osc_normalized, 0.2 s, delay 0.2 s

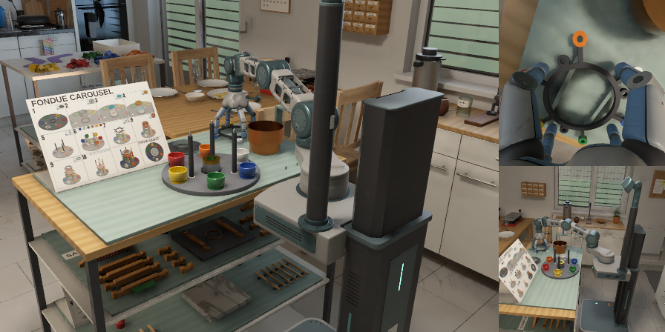R 721 -207 43, 0 0 -100, 28 96 0, 153, tips 0 -86 158, 86 0 157, 0 86 158, -86 0 157. Base. Camera -762 990 673, 70 -60 -39, -65 -76 1

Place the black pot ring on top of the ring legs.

[0.000, -0.001, -0.003, 0.000, 0.000, 0.000, -0.53, 0.000, 0.008, 0.004, -0.028, 0.000, 0.011, 0.000, -0.030, 0.011, 0.026, 0.000, 0.010, 0.000, 0.000, 0.000]
